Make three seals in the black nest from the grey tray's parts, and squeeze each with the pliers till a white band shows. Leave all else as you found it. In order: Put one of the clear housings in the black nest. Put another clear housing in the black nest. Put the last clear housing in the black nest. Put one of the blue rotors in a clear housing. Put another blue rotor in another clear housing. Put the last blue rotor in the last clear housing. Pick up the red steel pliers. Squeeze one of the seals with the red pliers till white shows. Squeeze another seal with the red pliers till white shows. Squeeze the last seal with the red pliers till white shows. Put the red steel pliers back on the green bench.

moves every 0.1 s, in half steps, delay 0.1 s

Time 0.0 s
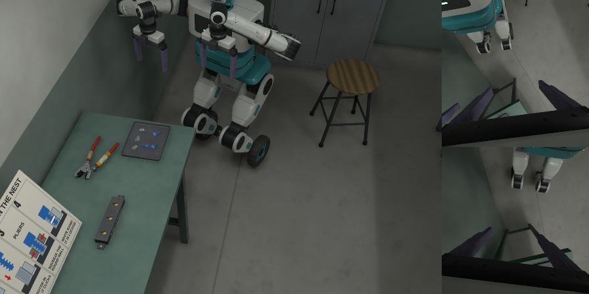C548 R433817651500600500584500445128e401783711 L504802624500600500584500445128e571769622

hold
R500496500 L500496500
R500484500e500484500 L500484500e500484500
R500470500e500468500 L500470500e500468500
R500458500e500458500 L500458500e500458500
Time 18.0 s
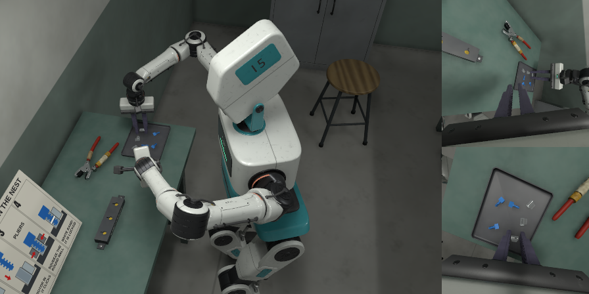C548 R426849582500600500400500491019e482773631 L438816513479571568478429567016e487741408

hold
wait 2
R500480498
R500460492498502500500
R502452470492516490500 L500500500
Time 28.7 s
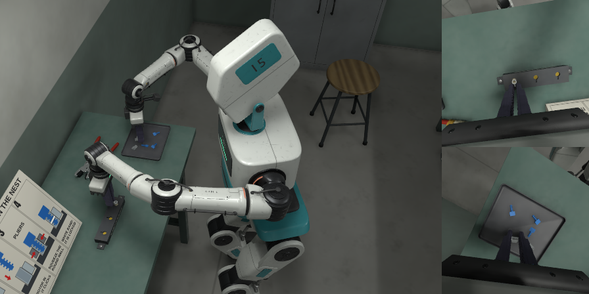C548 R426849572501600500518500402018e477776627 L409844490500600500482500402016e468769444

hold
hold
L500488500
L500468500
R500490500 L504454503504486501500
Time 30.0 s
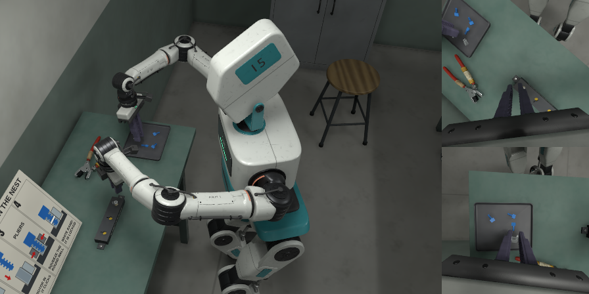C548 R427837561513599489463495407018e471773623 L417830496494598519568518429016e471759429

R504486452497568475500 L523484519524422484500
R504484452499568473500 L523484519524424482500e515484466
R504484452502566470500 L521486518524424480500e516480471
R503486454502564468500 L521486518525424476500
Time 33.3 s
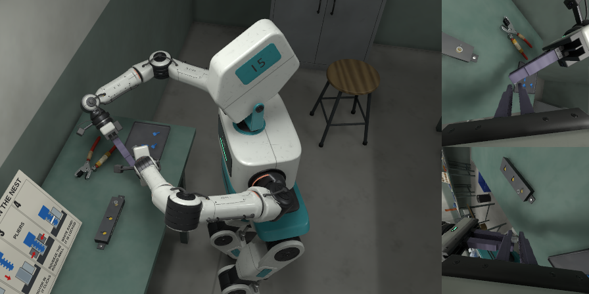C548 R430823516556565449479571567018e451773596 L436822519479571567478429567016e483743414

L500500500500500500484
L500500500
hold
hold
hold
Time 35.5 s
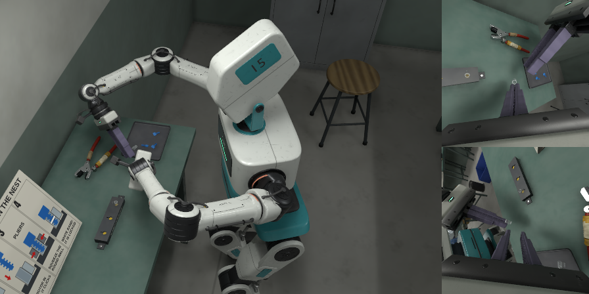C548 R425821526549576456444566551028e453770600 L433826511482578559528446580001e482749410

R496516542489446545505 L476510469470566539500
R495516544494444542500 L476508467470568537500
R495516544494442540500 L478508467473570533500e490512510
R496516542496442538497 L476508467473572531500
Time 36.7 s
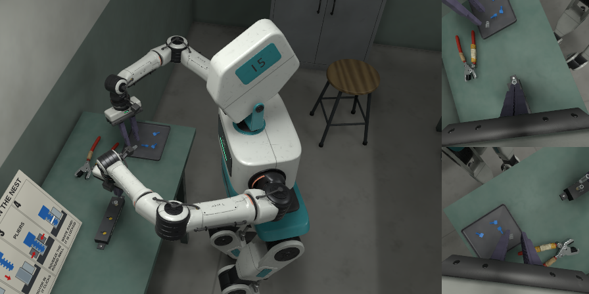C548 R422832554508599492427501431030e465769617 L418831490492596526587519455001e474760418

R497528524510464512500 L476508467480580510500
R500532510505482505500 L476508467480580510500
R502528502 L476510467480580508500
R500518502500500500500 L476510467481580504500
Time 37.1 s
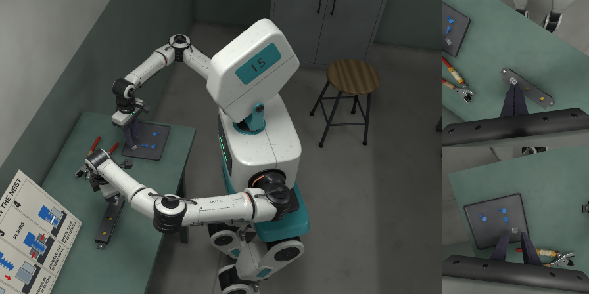C548 R422838559500600500450500414030e467770619 L412833483497599514544514411001e472762425

R500508502 L479512471482574500500
L482516476486562499500
L489524484490544500500
L494530491494520501500
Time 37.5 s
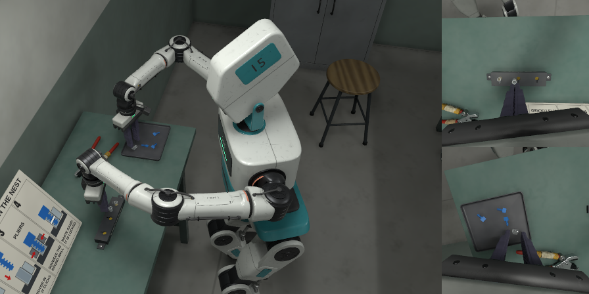C548 R421841559500600500450500413030e467771619 L408836476500600503491503400001e470765432

L498526498498506500500
L498516500
L498508500
L500504500
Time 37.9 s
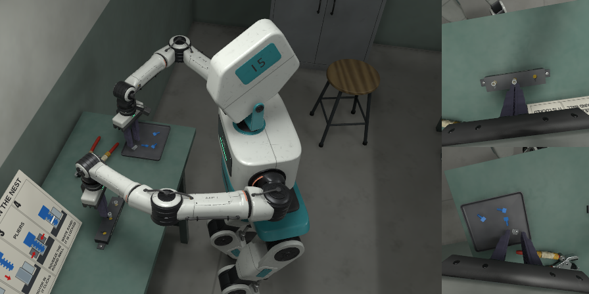C548 R421841559500600500450500414030e467771619 L407841475501600500481500402001e469768434

hold
hold
hold
R500510500500500500470
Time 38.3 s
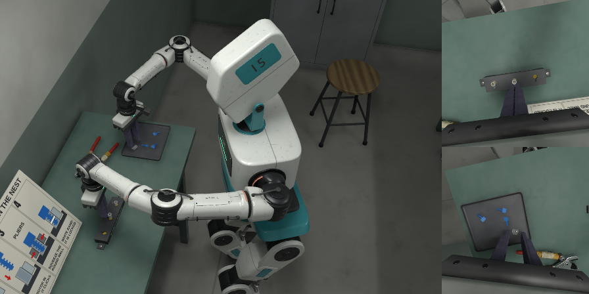C548 R421841559500600500450500414030e467771619 L407842475501600500481500402001e469768434

R500520498500498500500
R500524498
R500520500
R500514500
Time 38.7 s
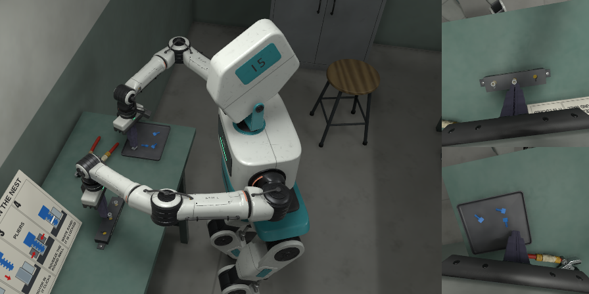C548 R422845559500600500451500413000e467772619 L407841475501600500481500402001e469768434

R500510500
R500508500
R498506500
R496506501
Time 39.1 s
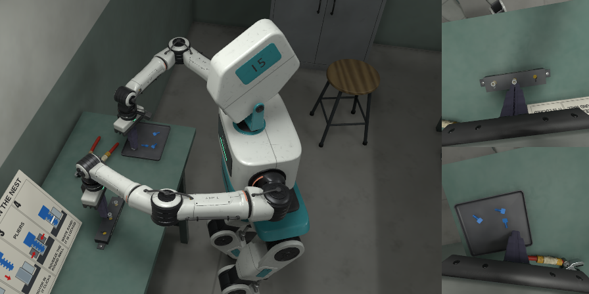C548 R422846559500600500450500413000e467773619 L407841475500600500482500402001e469768434

R492506500
R488506500
R486506499
R484506497
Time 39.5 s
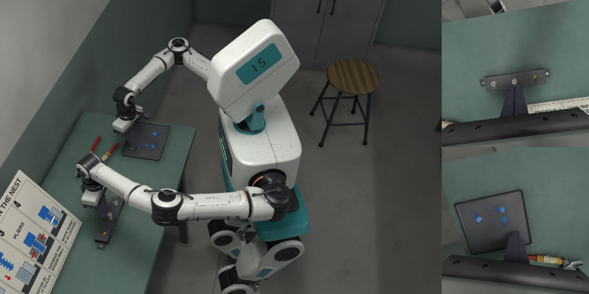C548 R420846559500600500451500413000e466773618 L407841475500600500482500402001e469768434

R486504497
R490494500
R496486501500500502528
R507484497
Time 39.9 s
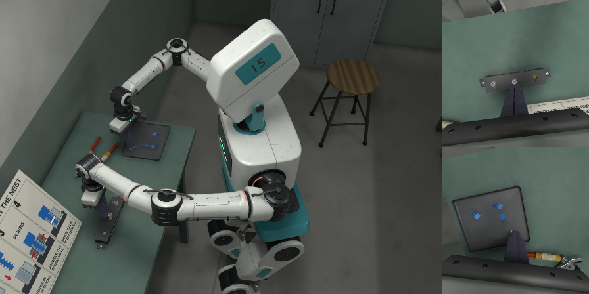C548 R418845559500600500451500413000e465773617 L407842475501600500482500402001e469768434

R513490495
R513494495
R509496496
R505498497
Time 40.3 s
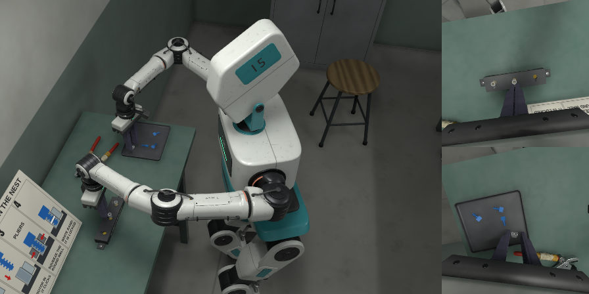C548 R420843558500600500450500413028e466772618 L407841475501600500482500402001e469768434

hold
hold
R504512499500502498500 L500502500
R509524498 L500504498
R506524499500502500500 L500506498
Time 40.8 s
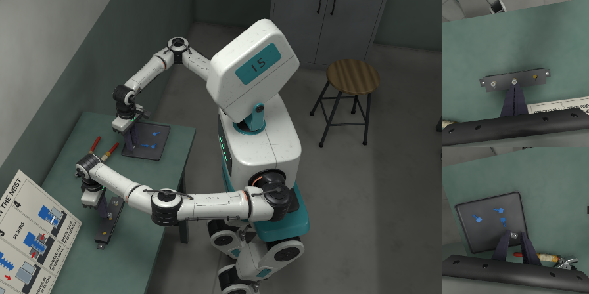C548 R421844557500600500450500413028e466773618 L407841475501600500482500402001e469768434

R502516500 L500508500
R500512500 L500508500
R498510500 L500508500
L500508500
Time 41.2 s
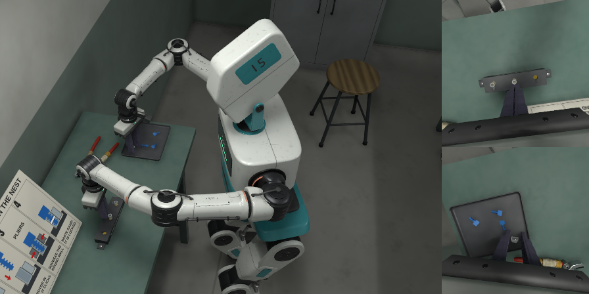C548 R422848557500600500449500414028e466774618 L407843475501600500482500402001e469769434

L500508500
hold
hold
R500500500500500500472
hold
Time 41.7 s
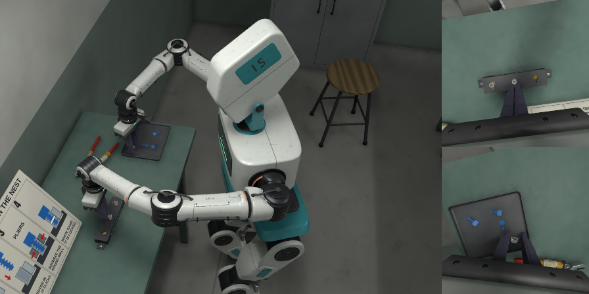C548 R422849557500600500449500414028e465774618 L407844475500600500482500402001e469769434

hold
hold
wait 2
L502504500500500502500
hold
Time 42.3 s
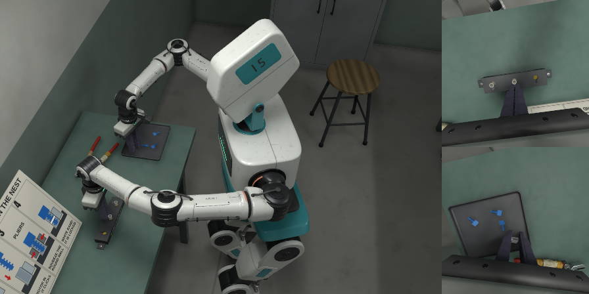C548 R422849557500600500449500414018e466774618 L407844475501600500482500402001e469769434

hold
L500504500500500498515
hold
hold
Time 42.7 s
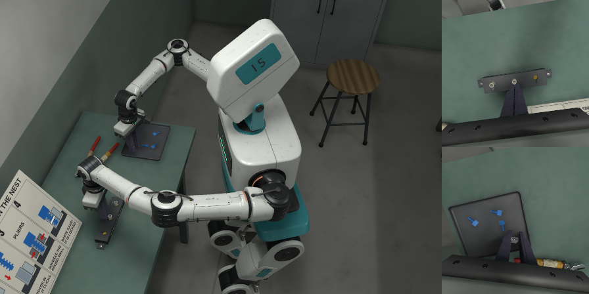C548 R422849557500600500449500414018e466774618 L407844475500600500482500402001e469769433

hold
hold
hold
L500496500
L500478502
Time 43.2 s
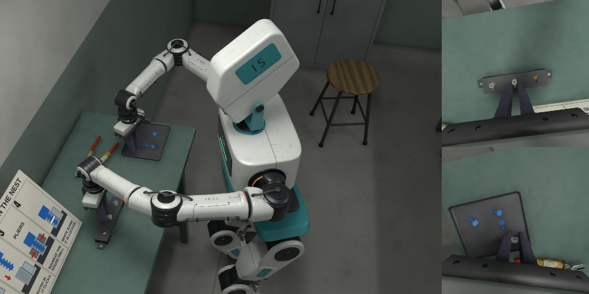C548 R422849557500600500449500414018e466774618 L407844475500600500482500402016e469769433

L499458504502496500500
L506450509506474501500
L515456517510452502500
L522468525514434501500e511474467
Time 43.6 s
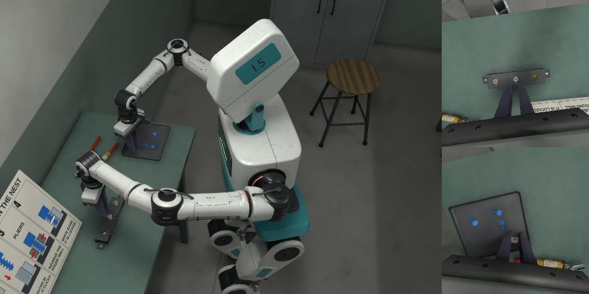C548 R422849557500600500449500414018e466774618 L407837476500600502490502401016e469765432

R500496500 L525480527516424499500e513474464
R500478500 L525486529519420496500
R503462496500504500500 L525486529522420494500
R505458487495522493500e497478495 L525486529522420490500
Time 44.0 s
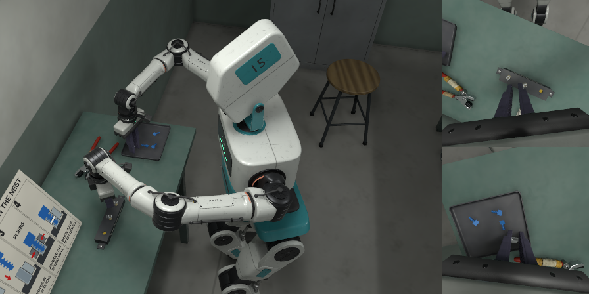C548 R422847557500600500449500414018e466774618 L412832482496599512543513411016e472760425

R506460473491540486500e492482490 L525486529523420488500
R507468465490554480500 L523486529523422486500
R508478459489560475500 L523486529524422484500
R507482456491562476500 L522486531524422480500
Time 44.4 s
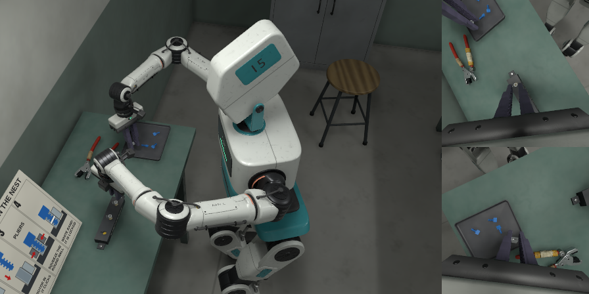C548 R423838552508599493428501431018e464771616 L418829488492596525586520454016e475758417

R509484457493562474500 L524486531525424478500e515482478
R509484457494562470500 L525484529527426477500e517480477
R507482456496562469500 L525484527527426475500
R507482456500560467500 L525484527528426471500
